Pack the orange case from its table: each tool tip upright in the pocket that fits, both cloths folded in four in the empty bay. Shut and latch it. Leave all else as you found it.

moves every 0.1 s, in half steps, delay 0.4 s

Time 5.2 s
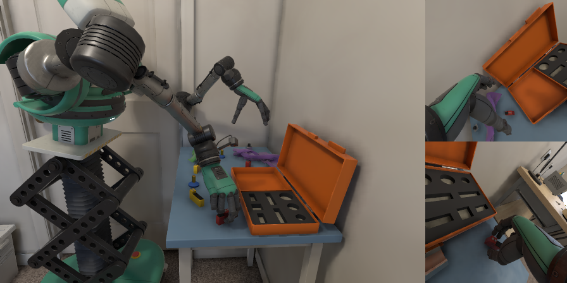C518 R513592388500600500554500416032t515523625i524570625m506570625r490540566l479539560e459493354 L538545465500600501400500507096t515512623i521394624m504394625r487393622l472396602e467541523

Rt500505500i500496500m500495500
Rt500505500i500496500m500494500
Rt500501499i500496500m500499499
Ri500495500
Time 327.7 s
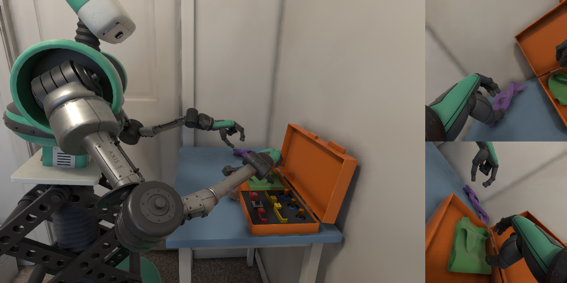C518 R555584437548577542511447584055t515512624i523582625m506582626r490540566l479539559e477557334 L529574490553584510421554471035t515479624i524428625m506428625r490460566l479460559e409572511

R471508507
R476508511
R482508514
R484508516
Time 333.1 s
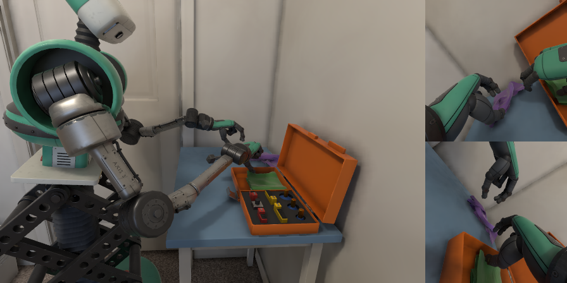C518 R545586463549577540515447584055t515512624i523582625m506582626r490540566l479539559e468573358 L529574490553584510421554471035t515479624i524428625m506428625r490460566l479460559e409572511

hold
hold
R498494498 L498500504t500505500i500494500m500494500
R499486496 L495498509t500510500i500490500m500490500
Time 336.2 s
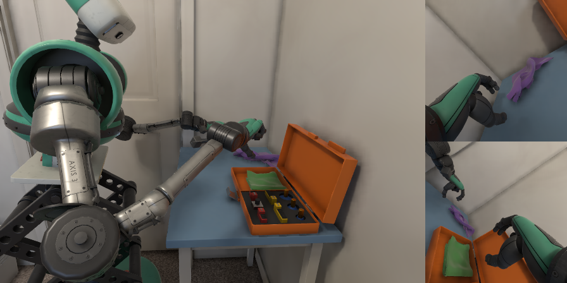C518 R536554422551572548516437576055t515512624i523582625m506582626r490540566l479539559e457560319 L519582513543586528421551465055t515488624i524418625m506418625r490460566l479460559e399569517

L524518519500514486500
L523516513499510490500
L521512509
L521512507
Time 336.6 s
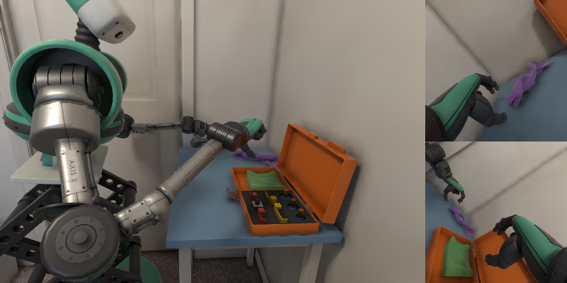C518 R536554422551572548516437576055t515512624i523582625m506582626r490540566l479539559e457559319 L524585517555580523424560474055t515488624i524418625m506418625r490460566l479460559e396567519

L519510506
L517510506
L514506504
L508504503
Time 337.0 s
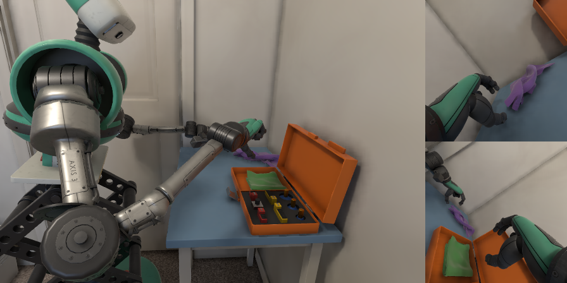C518 R536554422551572548517437576055t515512624i523582625m506582626r490540566l479539559e457559320 L529588520561577519426564478055t515488624i524418625m506418625r490460566l479460559e397568519

hold
L500500500
hold
hold
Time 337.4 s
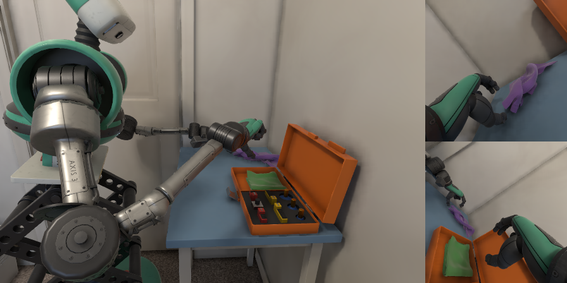C518 R536554422551572548517437576055t515512624i523582625m506582626r490540566l479539559e457559320 L532590521561577519426564478055t515488624i524418625m506418625r490460566l479460559e400569517

L504500500
L508500501
L512498501
L516498500
L516500498
L515500494
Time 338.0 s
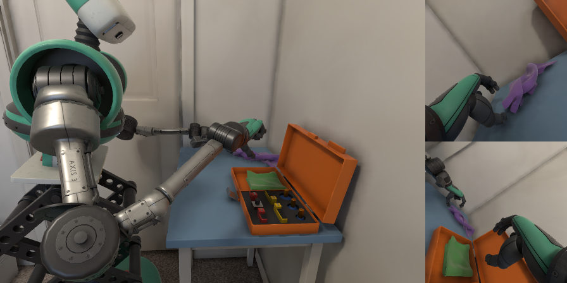C518 R536554422551572548516437576055t515512624i523582625m506582626r490540566l479539559e457559320 L533590521561577519426564478055t515488624i524418625m506418625r490460566l479460559e401569517

L513498490
L514498488
L514498488
L512498487
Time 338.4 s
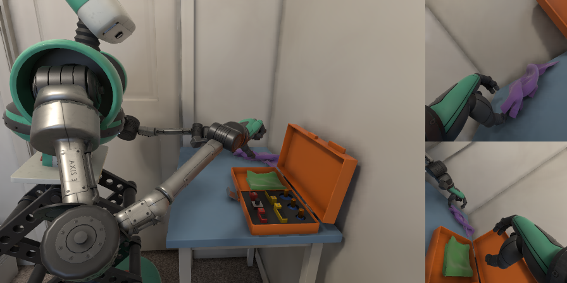C518 R536554422551572548517437576055t515512624i523582625m506582626r490540566l479539559e457559320 L536590521561577519426564478055t515488624i524418625m506418625r490460566l479460559e404569516

L509498489
L507500493
hold
hold
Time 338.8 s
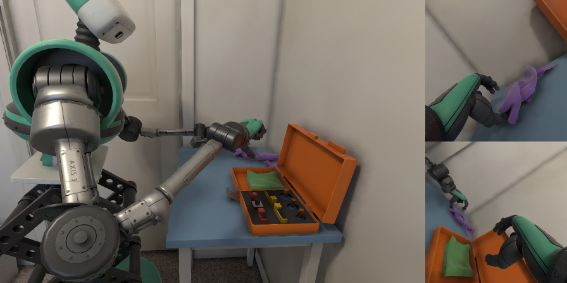C518 R536554422551572548517437576055t515512624i523582625m506582626r490540566l479539559e457559320 L539590519561577519426564478055t515488624i524418625m506418625r490460566l479460559e407570515

L500498500
hold
hold
hold
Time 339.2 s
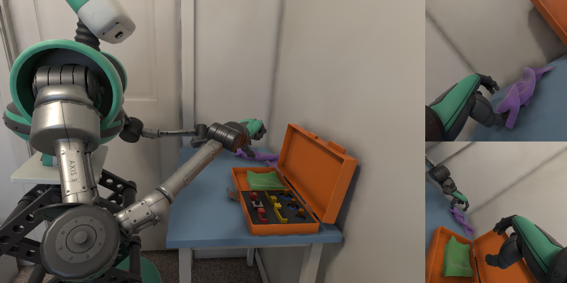C518 R536554422551572548516437576055t515512624i523582625m506582626r490540566l479539559e457559320 L541590517561577519426564478055t515488624i524418625m506418625r490460566l479460559e409571513

Lt500493500i500505500m500505500
hold
L498500500i500505500m500505500
Lt500496500i500505500m500505500
Lt500496500i500505500m500505500
Lt500496500i500505500m500505500
Lt500496500i500504500m500505500
Lt500496500i500504500m500505500
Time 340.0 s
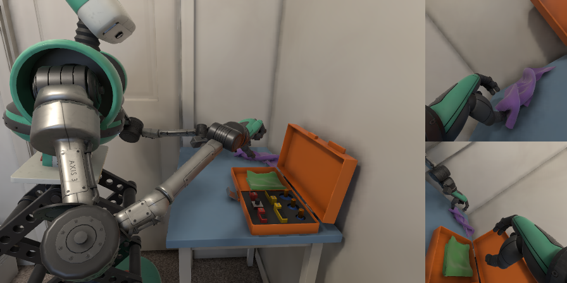C518 R536554422551572548517437576055t515512624i523582625m506582626r490540566l479539559e457559320 L540590517561577519426564478044t515482624i524423625m506423625r490460566l479460559e409571513

Lt500496500i500504500m500505500
Lt500495500i500504500m500505500
Lt500495500i500504500m500505500
Lt500495500i500504500m500505500
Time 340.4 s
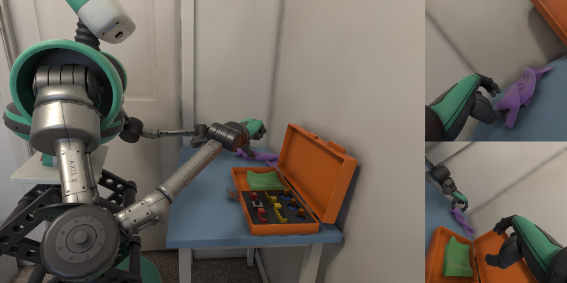C518 R536554422551572548517437576055t515512624i523582625m506582626r490540566l479539559e457559320 L540590517561577519426564478034t515478625i524429625m506429625r490460566l479460559e409571513

Lt500495500i500504500m500505500
Lt500495500i500504500m500505500
Lt500495500i500504500m500505500
Lt500495500i500504500m500506500
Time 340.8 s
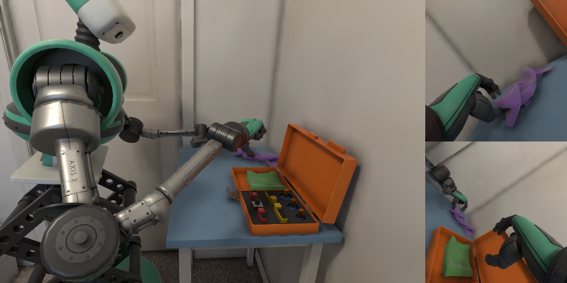C518 R536554422551572548516437576055t515512624i523582625m506582626r490540566l479539559e457559320 L540590517561577519426564478023t515473625i524434625m506435625r490460566l479460559e409571513

Lt500495500i499504500m500506500
Lt500495500i499505500m500506500
Lt500495500i500505500m500506500
Lt500495500i500505500m500506500
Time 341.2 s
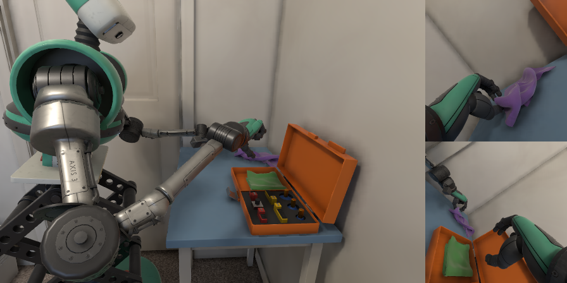C518 R536554422551572548516437576055t515512624i523582625m506582626r490540566l479539559e457559320 L540590517561577519426564478012t515467625i524439625m506442626r490460566l479460559e409571513

Lt500494500i500505500
L498498500t500494499i500505500
L496498498t500493499i500505499m500503499
L496500498i500505499
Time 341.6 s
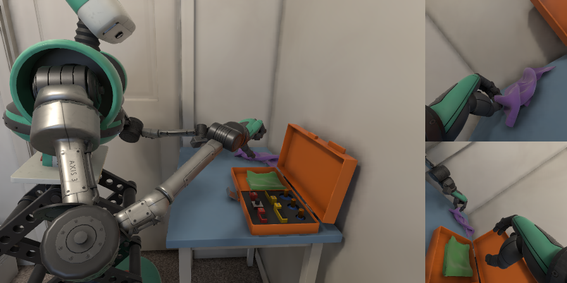C518 R536554422551572548516437576055t515512624i523582625m506582626r490540566l479539559e457559320 L540590517561577519426564478000t515461625i524444625m506449626r490460566l479460559e409571513

L496500498t500493497i499503498m499505497r500500499
L496498498t500488496i498505498m499507496r500500497l500500498
L496498500t501485495i497507498m499508496
L494500499r500500497l501500497
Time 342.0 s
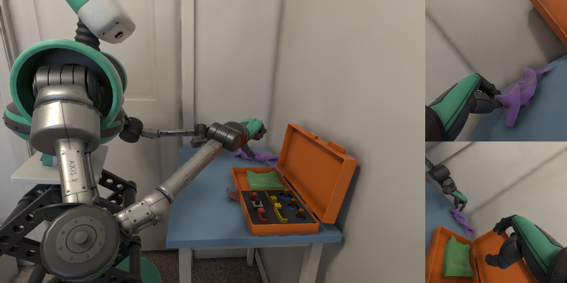C518 R536554422551572548517437576055t515512624i523582625m506582626r490540566l479539559e457559320 L540590517561577519426564478000t516459626i524448626m507451627r490460566l479460559e408571513

L494500497r500500497
Ll501499498
L496498500r500500497l500500498
Ll500500498
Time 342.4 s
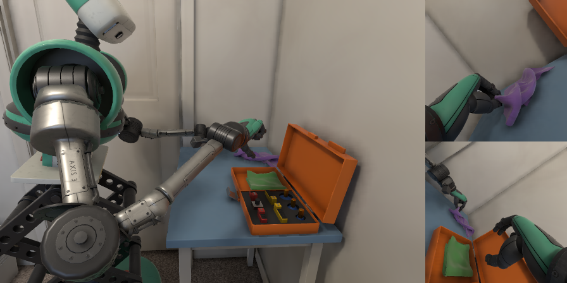C518 R536554422551572548517437576055t515512624i523582625m506582626r490540566l479539559e457559320 L539590516561577519426564478000t515458625i524449626m506452626r490460564l479460558e408571513

L496500498r500499497l500500498
L496498498l500499498
L496498498r500499498l500499498e495496505
L496498498r500499498l500499498e495496505
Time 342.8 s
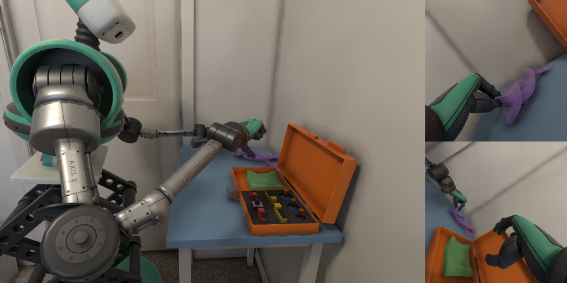C518 R536554422551572548517437576055t515512624i523582625m506582626r490540566l479539559e457559320 L538590516561577519426564478000t515458625i524449626m506452626r490460561l479460555e407571513

L496500498e496500503
L496500498r500499499l500499499
L496500500r499498499
hold
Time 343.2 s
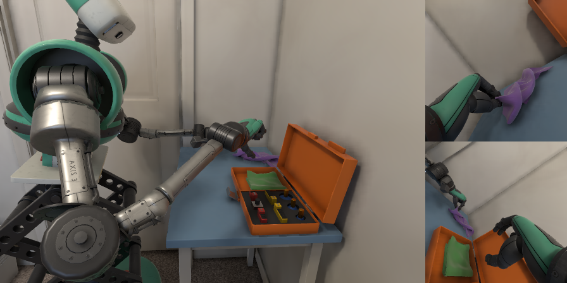C518 R536554422551572548516437576055t515512624i523582625m506582626r490540566l479539559e457559320 L538590516561577519426564478000t515458625i524449626m506452626r490459558l479459553e406571514

L498500500
hold
hold
hold
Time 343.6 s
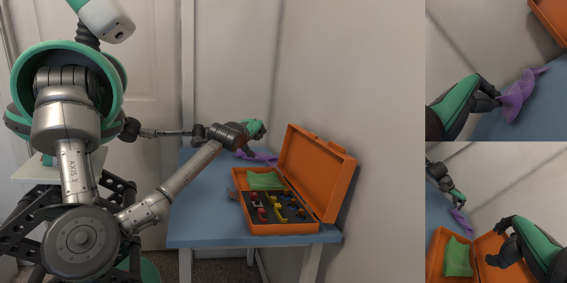C518 R536554422551572548517437576055t515512624i523582625m506582626r490540566l479539559e457560320 L537590515561577519426564478000t515458625i524449626m506452626r490458556l478458551e405571514

hold
L500494500
L500488498
L500476496498500502500
L500468496497502506500
L500462496499502506500
L499462494499500506500
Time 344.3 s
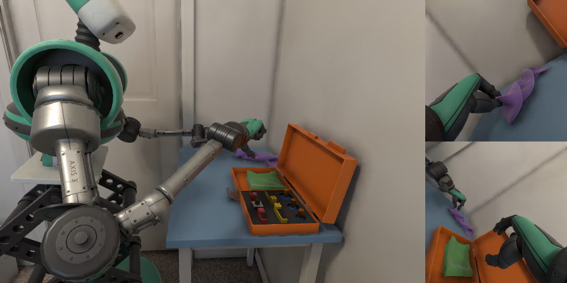C518 R536554422551572548517437576055t515512624i523582625m506582626r490540566l479539559e457560319 L537589515561577519426564478000t515458625i524449626m506452626r490457556l478458551e405571514

L501460494497500506500
L501460494497500506500
L500462496497500506500
L500466496499500506500
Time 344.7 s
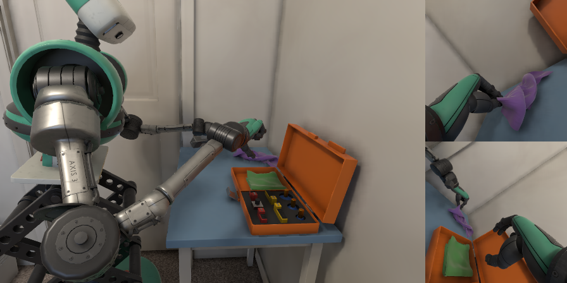C518 R536554422551572548516437576055t515512624i523582625m506582626r490540566l479539559e457560319 L537583514559579518424562478000t515458625i524449626m506452626r490457556l478458551e407568518

L500474498500500504500
L500482498
L500490500500500502500
L500496500
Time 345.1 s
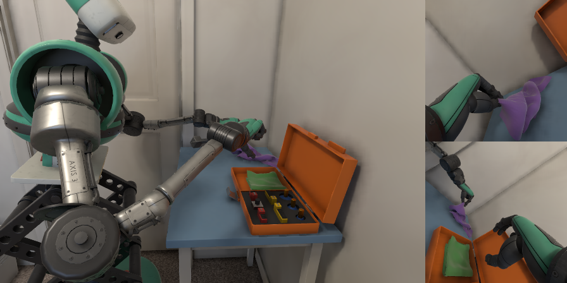C518 R536554422551572548517437576055t515512624i523582625m506582626r490540566l479539559e457560319 L537575513555582517422558476000t515458625i524449626m506452626r490457556l478458551e409565521

hold
hold
hold
hold
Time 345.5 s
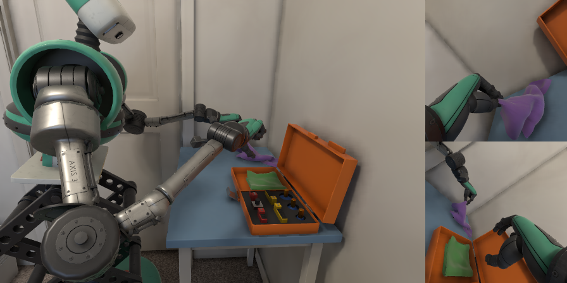C518 R536554422551572548517437576055t515512624i523582625m506582626r490540566l479539559e457560319 L537571513554583517421556476000t515458625i524449626m506452626r490457556l478458551e411563522

L498492498498502500500
L495482493496502501500
L493470489496504501500e504482515
L492460483494506503500
L490452483491506505500
L488448480492506503500
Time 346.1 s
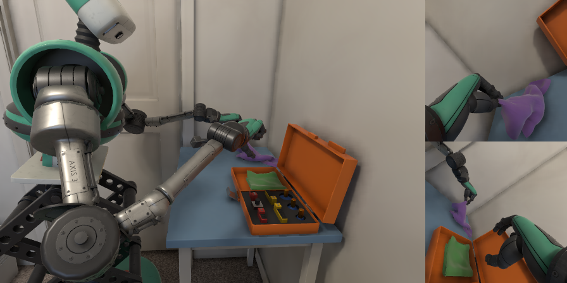C518 R536554422551572548517437576055t515512624i523582625m506582626r490540566l479539559e457560319 L537571513553583516420556476000t515458625i524449626m506452626r490457556l478458551e411563523

L488448480492506503500
L488450480491506505500
L490450481491506505500
L490448481491506505500
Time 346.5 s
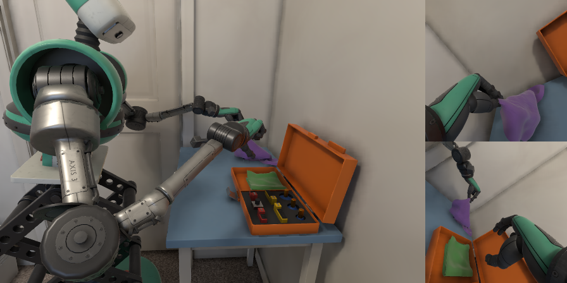C518 R536554422551572548516437576055t515512624i523582625m506582626r490540566l479539559e457559319 L535563509552585510418553476000t515458625i524449626m506452626r490457556l478458551e412559526

L487448478494508503500
L485450478494508503500
L485452478494506503500
L485452478494506503500
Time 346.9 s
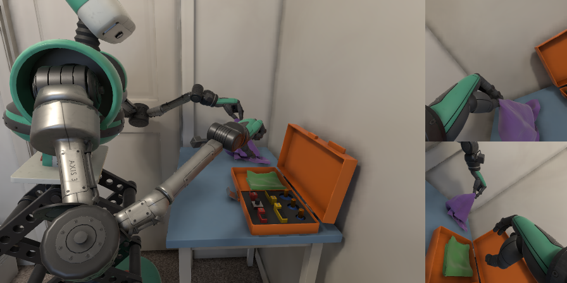C518 R536554422551572548517437576055t515512624i523582625m506582626r490540566l479539559e457559320 L532553505550587503416549476000t515458625i524449626m506452626r490457556l478458551e415556528

L483454476493506505500
L481454475493506505500
L483452476494506503500
L483452476494506503500
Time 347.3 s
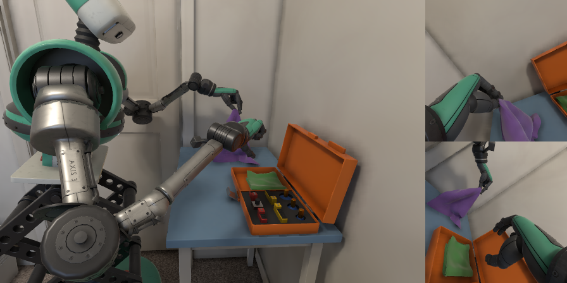C518 R536554422551572548516437576055t515512624i523582625m506582626r490540566l479539559e457559320 L529542500548588496414546478000t515458625i524449626m506452626r490457556l478458551e418552529

L483454476494506503500
L483454476494506503500
L483456476496506503500e524476503
L485458478496506503500
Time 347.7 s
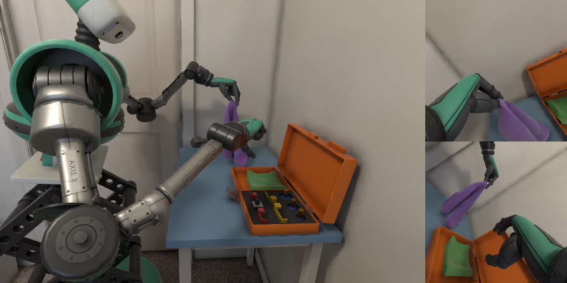C518 R536554422551572548517437576055t515512624i523582625m506582626r490540566l479539559e457559320 L526532495545589490412542480000t515458625i524449626m506452626r490457556l478458551e423549530

L488468484496504503500
L493480491
L497490496
hold
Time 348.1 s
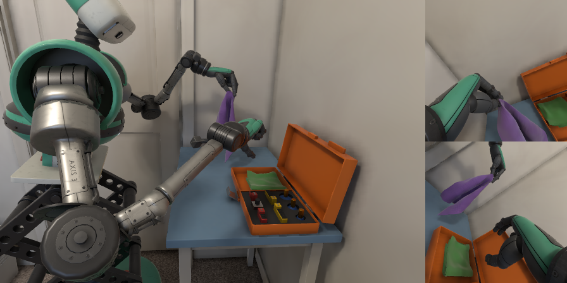C518 R536554422551572548517437576055t515512624i523582625m506582626r490540566l479539559e457559320 L522522489542589484410539482000t515458625i524449626m506452626r490457556l478458551e428545530

hold
hold
hold
hold
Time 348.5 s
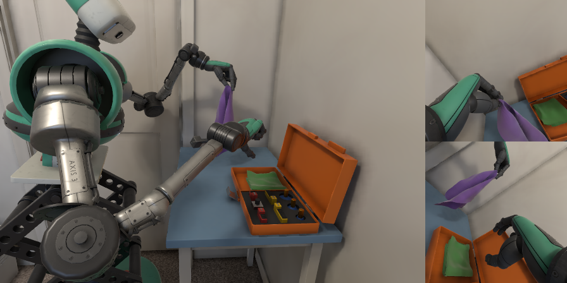C518 R536554422551572548517437576055t515512624i523582625m506582626r490540566l479539559e457559320 L520518487540590482409537482000t515458625i524449626m506452626r490457556l478458551e431543530

hold
hold
hold
hold
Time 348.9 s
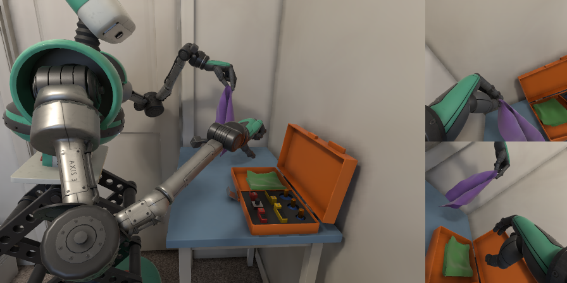C518 R536554422551572548517437576055t515512624i523582625m506582626r490540566l479539559e457559320 L520518487540590482409537483000t515458625i524449626m506452626r490457556l478458551e431543530

hold
hold
hold
hold
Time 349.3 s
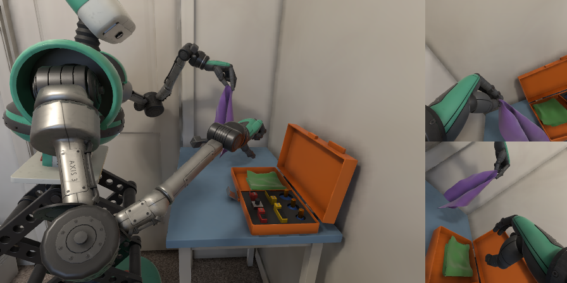C518 R536554422551572548516437576055t515512624i523582625m506582626r490540566l479539559e457559320 L520518487540590482409537483000t515458625i524449626m506452626r490457556l478458551e431543530

hold
hold
hold
hold
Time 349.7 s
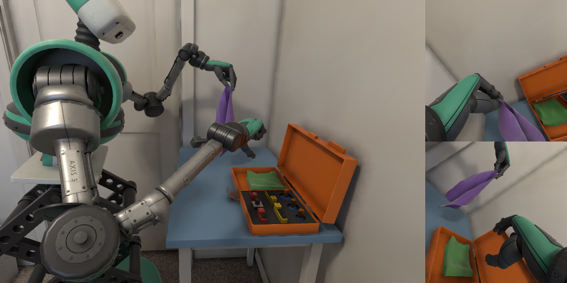C518 R536554422551572548517437576055t515512624i523582625m506582626r490540566l479539559e457559320 L520518487540590482409537483000t515458625i524449626m506452626r490457556l478458551e431543530

hold
hold
hold
hold
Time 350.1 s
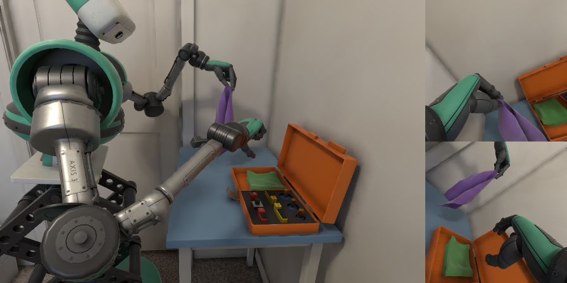C518 R536554422551572548517437576055t515512624i523582625m506582626r490540566l479539559e457559320 L520518487540590482409537483000t515458625i524449626m506452626r490457556l478458551e431543530

hold
hold
hold
hold
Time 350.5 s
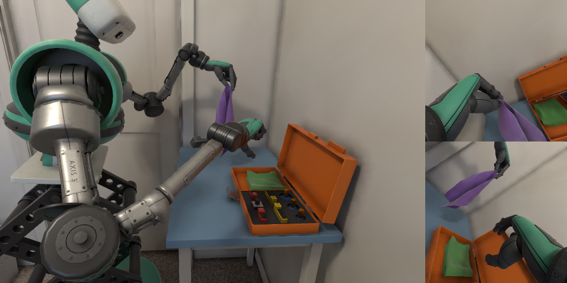C518 R536554422551572548517437576055t515512624i523582625m506582626r490540566l479539559e457559320 L520518487540590482409537483000t515458625i524449626m506452626r490457556l478458551e431543530

hold
hold
hold
hold
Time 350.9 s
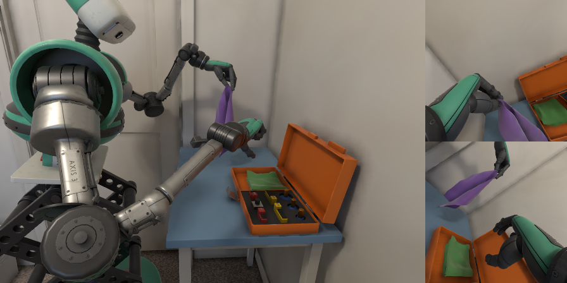C518 R536554422551572548517437576055t515512624i523582625m506582626r490540566l479539559e457559320 L520518487540590482409537483000t515458625i524449626m506452626r490457556l478458551e431543530

hold
hold
hold
hold
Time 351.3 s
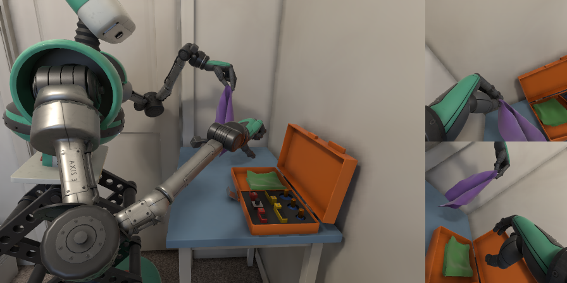C518 R536554422551572548517437576055t515512624i523582625m506582626r490540566l479539559e457559320 L520518487540590482409537483000t515458625i524449626m506452626r490457556l478458551e431543530

hold
hold
hold
hold
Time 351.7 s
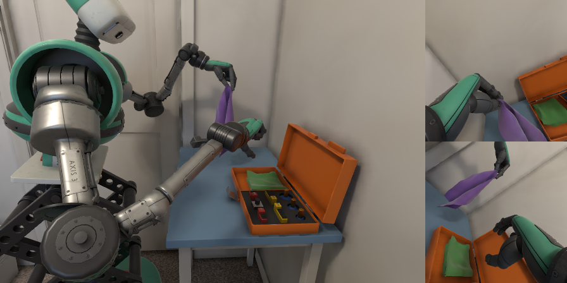C518 R536554422551572548517437576055t515512624i523582625m506582626r490540566l479539559e457559320 L520518487540590482409537483000t515458625i524449626m506452626r490457556l478458551e431543530

hold
hold
hold
hold
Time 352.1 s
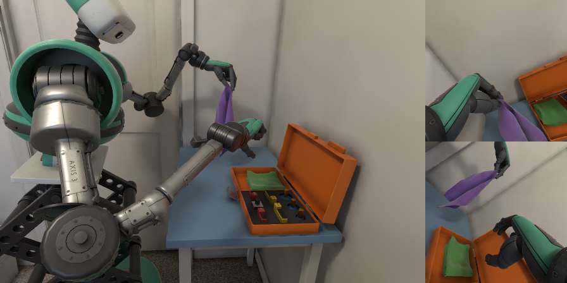C518 R536554422551572548517437576055t515512624i523582625m506582626r490540566l479539559e457559320 L520518487540590482409537483000t515458625i524449626m506452626r490457556l478458551e431543530

hold
hold
L504498497
L511498493500498500500
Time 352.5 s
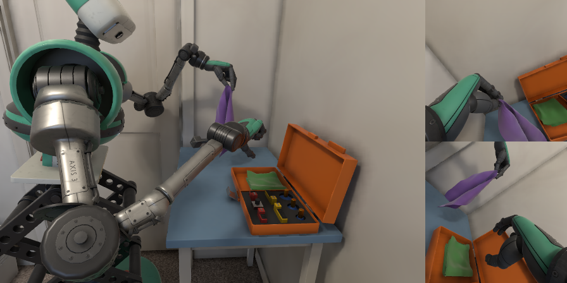C518 R536554422551572548517437576055t515512624i523582625m506582626r490540566l479539559e457559320 L520518487540590482409537483000t515458625i524449626m506452626r490457556l478458551e431543530

L520496488500496500500
L528494485500494500500
L532492482498494500500
L536494482500492500500
L536494482500492500500
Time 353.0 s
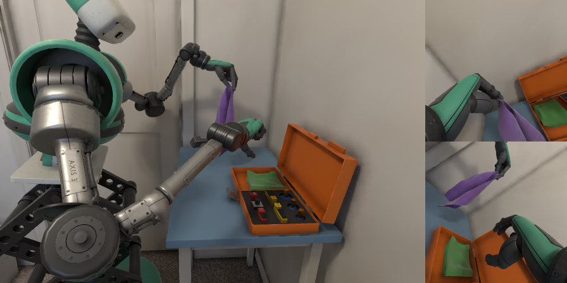C518 R536554422551572548516437576055t515512624i523582625m506582626r490540566l479539559e457559320 L522517486540590482409537482000t515458625i524449626m506452626r490457556l478458551e432543529

L537492480500492498500
L535492480500492498500
L535492480500492500500
L534492482500494500500
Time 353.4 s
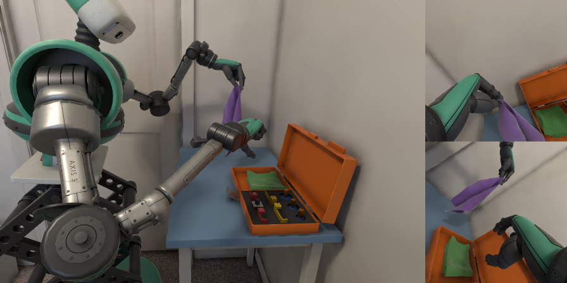C518 R536554422551572548517437576055t515512624i523582625m506582626r490540566l479539559e457559320 L529516482541590484410537477000t515458625i524449626m506452626r490457556l478458551e439541525

L530494484500494500500
L522496489
L513496492500496498500
L506498497
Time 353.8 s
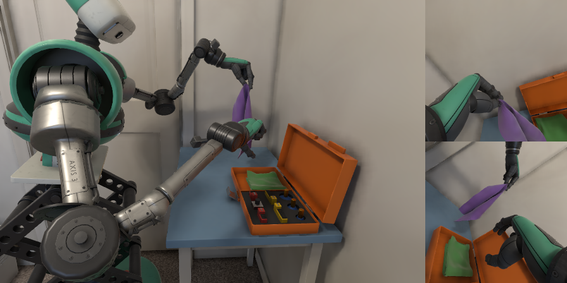C518 R536554422551572548517437576055t515512624i523582625m506582626r490540566l479539559e457559320 L537515478542590486411537472000t515458625i524449626m506452626r490457556l478458551e446538520

hold
hold
hold
hold
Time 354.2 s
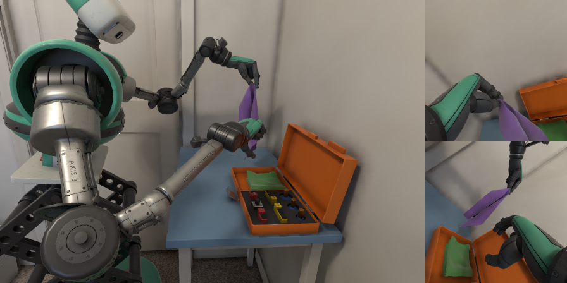C518 R536554422551572548517437576055t515512624i523582625m506582626r490540566l479539559e457559320 L541514476543590488413537469000t515458625i524449626m506452626r490457556l478458551e451536517

B497500499
B489498496
R496498498 B477496491
B465495486
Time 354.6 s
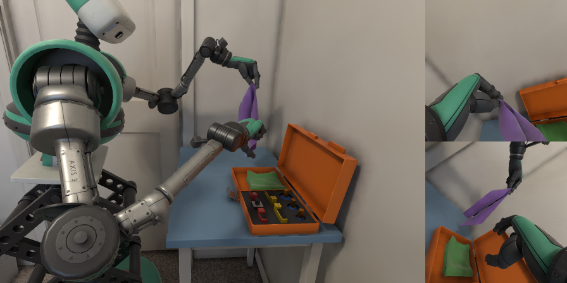C518 R536554422551572548517437576055t515512624i523582625m506582626r490540566l479539559e457559320 L542514476543589488413538469000t515458625i524449626m506452626r490457556l478458551e451536517

B454494482
B446493479
B440492477
B437491475
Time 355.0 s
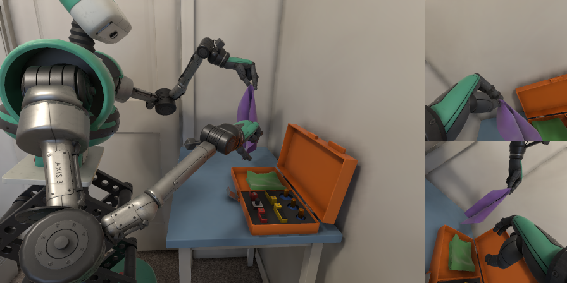C518 R531555417551572547518438576055t515512624i523582625m506582626r490540566l479539559e451559316 L538515471542590487412537471000t515458625i524449626m506452626r490457556l478458551e448536514

B436491475
B439492476
B443493478
B450493480
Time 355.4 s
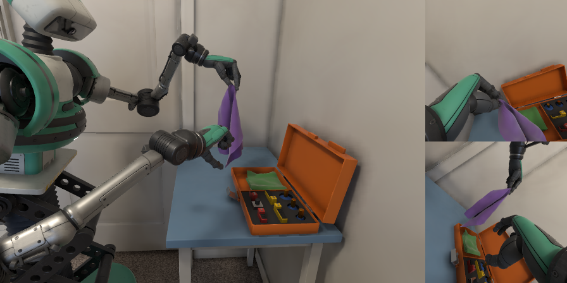C518 R508554398554572544523437575055t515512624i523582625m506582626r490540566l479539559e424559304 L518514452542590484410538477000t515458625i524449626m506452626r490457556l478458551e433536501

B460494484
B472496489
B484498493
hold
